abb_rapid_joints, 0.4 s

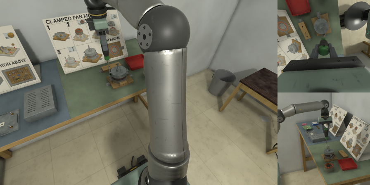R joints 25 23 33 70 -12 90 -73, 569 -28 232, 1 0 -100, -98 19 -1, 32. Torso joints 329. Base. Camera 1 112 540, 59 -33 -74, -48 -88 0
MoveAbsJ [25.2,22.9,33.2,70.5,-12.4,89.5,-73.3], vmax, fine, tool0;
g_MoveTo 31.9;
Set_torso [329.1];
Set_base [0.0,0.0,0.0];

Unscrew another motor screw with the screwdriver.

MoveAbsJ [32.0,25.6,44.5,70.3,-17.6,90.6,-123.2], vmax, fine, tool0;
g_MoveTo 24.3;
Set_base [0.2,0.0,0.0];
